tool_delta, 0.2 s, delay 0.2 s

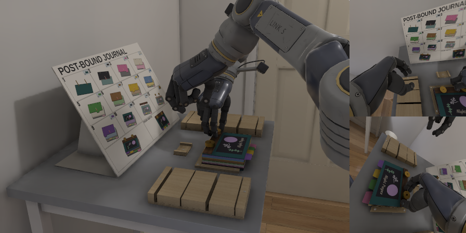R 109 358 865, 0 100 0, -61 0 -79, 30, tips 15 24 124, 23 69 126, 6 69 125, -10 41 62, -21 39 57. L 31 222 679, 1 94 34, 100 -1 -1, 26, tips 15 -26 124, 24 -67 125, 6 -68 125, -10 -40 66, -21 -39 59. Base. Camera 414, -1 34 94, 100 3 0

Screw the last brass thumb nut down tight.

R500500499500501394501t500500500i500500500m500500500r500500503l500499502 L500500500500500500499t500500500i500500500r500500500l501500499 B500500500
